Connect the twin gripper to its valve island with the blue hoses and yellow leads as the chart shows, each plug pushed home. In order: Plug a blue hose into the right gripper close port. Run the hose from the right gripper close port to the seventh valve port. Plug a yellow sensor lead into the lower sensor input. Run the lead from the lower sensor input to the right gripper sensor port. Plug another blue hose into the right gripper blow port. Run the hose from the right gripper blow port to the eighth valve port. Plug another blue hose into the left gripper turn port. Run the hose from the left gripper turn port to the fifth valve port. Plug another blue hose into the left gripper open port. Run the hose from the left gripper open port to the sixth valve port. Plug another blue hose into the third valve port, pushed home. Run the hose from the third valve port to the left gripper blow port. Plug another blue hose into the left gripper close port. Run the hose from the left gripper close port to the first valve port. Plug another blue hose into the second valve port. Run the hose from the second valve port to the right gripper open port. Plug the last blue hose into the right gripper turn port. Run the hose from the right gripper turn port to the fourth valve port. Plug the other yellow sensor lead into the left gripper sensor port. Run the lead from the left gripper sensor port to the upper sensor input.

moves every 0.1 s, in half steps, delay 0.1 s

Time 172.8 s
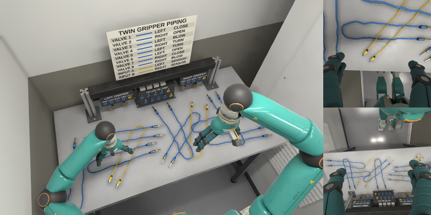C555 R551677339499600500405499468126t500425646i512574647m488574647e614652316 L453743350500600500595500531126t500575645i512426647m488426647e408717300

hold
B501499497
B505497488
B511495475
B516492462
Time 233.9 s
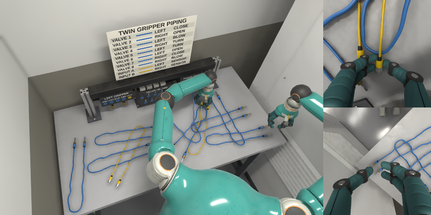C555 R640734389503600500407503536015t500483646i512515646m488515646e677678325 L567781454501600500402501518009t500519645i512493647m488491646e508719408

L496506501t500484494i500512495m500513495
L496504501
Li500511495
hold
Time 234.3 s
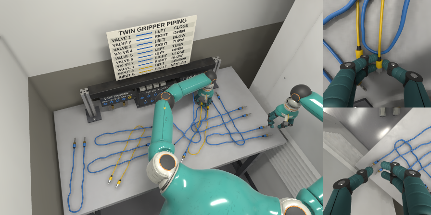C555 R640734389503600500407503536015t500483646i512515646m488515646e677678325 L567781454500600500402500518007t500517645i512494646m488492646e508719408

hold
L497484500
L498458501
L500428503
L500410500504500499500e493448500
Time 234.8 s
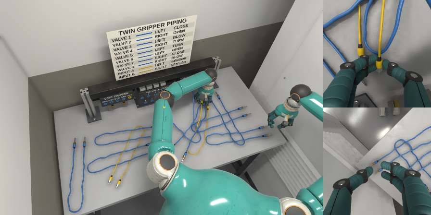C555 R640734389503600500407503536015t500483646i512515646m488515646e677678325 L566773454500600500402500517007t500517645i512494646m488493646e507715408

L500412497525498497500
L499422496546498492500
L496426491553498492500
L487426475544492493500
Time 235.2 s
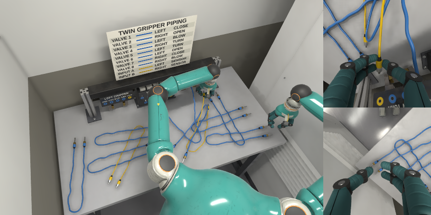C555 R640734389503600500407502536015t500483646i512515646m488515646e677679325 L566757453503597523401500516007t500517645i512494646m488493646e500706408

L474432457531484495500
L446454448516478498500
L419482452506476501500e433480479
L402496476500476503500e424484473
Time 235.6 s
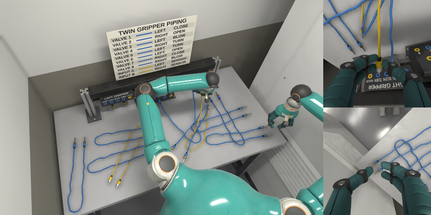C555 R640734389502600500407502536015t500483646i512515646m488515646e677679325 L557745445501590543400500504007t500517645i512494646m488493646e486699405

L398502501497476502500e425492470
L406522520496476501500e437504474
L419548528490476500500e456516482
L436572528461478493500e483526497
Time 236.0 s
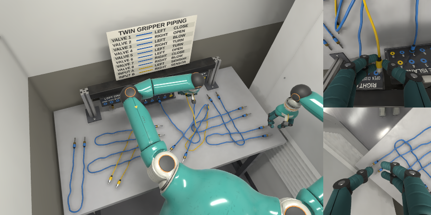C555 R640734389503600500407503536015t500483646i512515646m488515646e677678325 L534750446492592539401499483007t500517645i512494646m488493646e469698398

L453588524436480486500
L467590516450486489500
L474584509482492496500
L480562509499496498500
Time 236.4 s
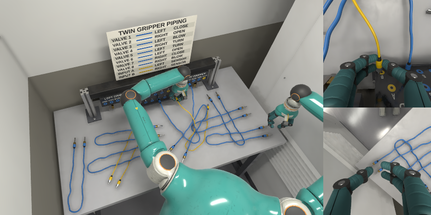C555 R640734389503600500407503536015t500483646i512515646m488515646e677678325 L527767449497600507404499473007t500517645i512494646m488493647e470705400

L483542514
L491524511
hold
hold
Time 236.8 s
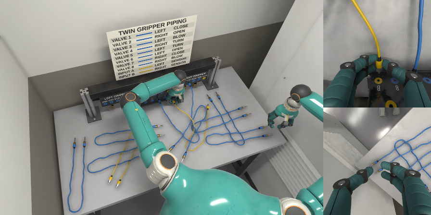C555 R640734389503600500407503536015t500483646i512515646m488515646e677678325 L524775452497600508404500472007t500517645i512494646m488493647e469709400

hold
hold
L497496507501502502500
L496494512501506502500
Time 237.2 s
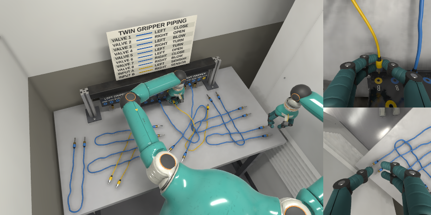C555 R640734389503600500407503536015t500483646i512515646m488515646e677678325 L524774452497600508404500472007t500517645i512494646m488493647e469709400

L496492515500508500500
L496492515500506500500
L496498512
L498504511
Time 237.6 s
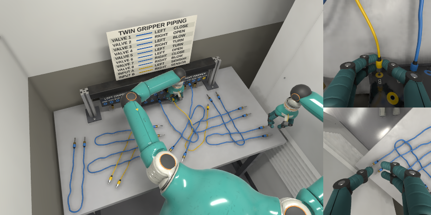C555 R640734389503600500407503536015t500483646i512515646m488515646e677678325 L523773455497600509403499477007t500517645i512494646m488493647e470709400

L497506510
L497506510
L496504508
L497500507
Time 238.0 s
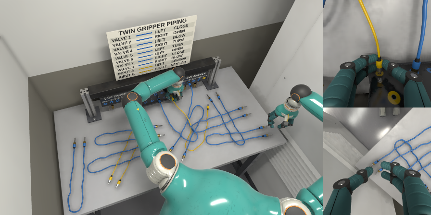C555 R640734389503600500407503536015t500483646i512515646m488515646e677678325 L523774457497600509403499477007t500517645i512494646m488493646e471710401

hold
hold
L497500507500500500500
L495500511t500481492i500515493m500515493
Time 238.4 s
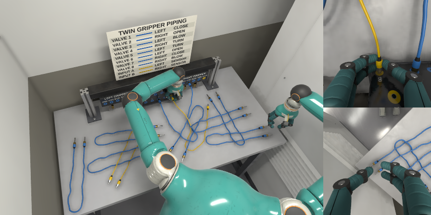C555 R640734389503600500407503536015t500483646i512515646m488515646e677678325 L523774457497600508403499477007t500517645i512494646m488493646e471710401

L495500513t500480491
L495500513m500516492
L495500513i500516492
L493500515
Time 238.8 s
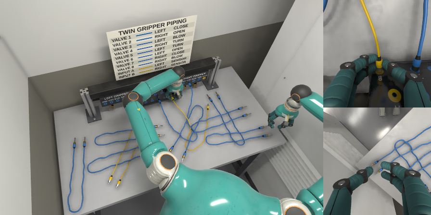C555 R640734389503600500407502536015t500483646i512515646m488515646e677678325 L522774458497600508403499477006t500517645i512494646m488493646e472710401

hold
hold
hold
hold
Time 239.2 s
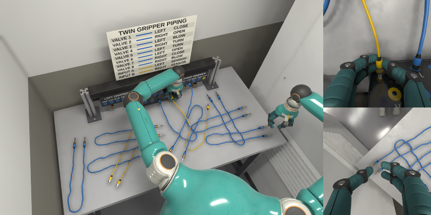C555 R640734389503600500407503536015t500483646i512515646m488515646e677678325 L522774459497600508403499477006t500517645i512494646m488493646e472710401

hold
hold
hold
L498500504t500481492i500514493m500514493
L500500500t500487495i500507496m500507496
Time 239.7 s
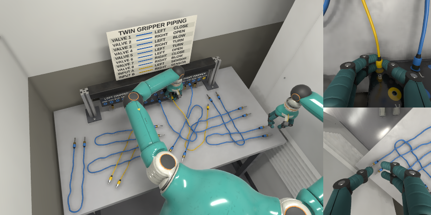C555 R640734389503600500407503536015t500483646i512515646m488515646e677678325 L522774459497600508403499477006t500517645i512494646m488493646e472710401

L502500499t500495499i500496499m500496499
Lt500499500i500491500m500492500
L502496499t500500501i500491501m500492501
L502494496m500493501
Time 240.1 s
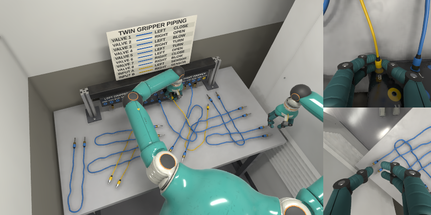C555 R640734389503600500407503536015t500483646i512515646m488515646e677678325 L522774459497600508403499477010t500517645i512489646m488489646e472710401

L507486483i500498500m500497500
L513476466497502500500t500499500e491480494
L520454456497504500500m500501500
L526434454497510500500
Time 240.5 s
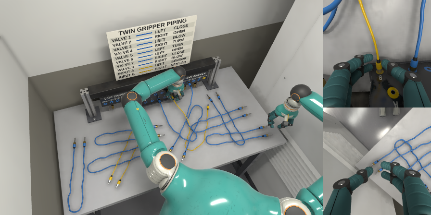C555 R640734389503600500407503536015t500483646i512515646m488515646e677678325 L524771455497600508403499477016t500517646i512484646m488484646e470708400

L537414466497522500500
L547404476494536499500
L558412464493542500500
L563430443493540500500e530472508
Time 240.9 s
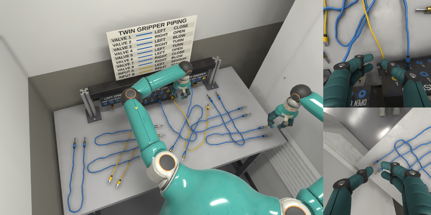C555 R640734389503600500407503536015t500483646i512515646m488515646e677678325 L533751446499600506400500498015t500517646i512484646m488484647e474700401

L569446429496538501500e529474506
L570458423496536501500e536478509
L565466429496530501500
L555474439496522501500
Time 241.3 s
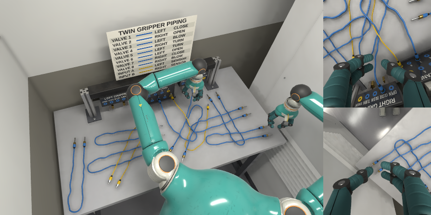C555 R640734389503600500407503536015t500483646i512515646m488515646e677678325 L546741432500600503403499523015t500517646i512484646m488485647e479696402

L544480454497514500500
L531484468497508500500
L516492484497504500500
L505498494
